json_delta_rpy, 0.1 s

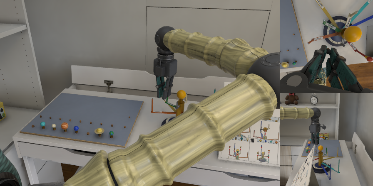R 719 -420 199, 0 0 -100, -51 -86 0, 12. Camera -195 -419 669, 88 10 -46, 11 -99 0

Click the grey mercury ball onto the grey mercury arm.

{"arm": {"position": {"x": -1.9, "y": -7.9, "z": -0.2}, "grip": 0.00}}
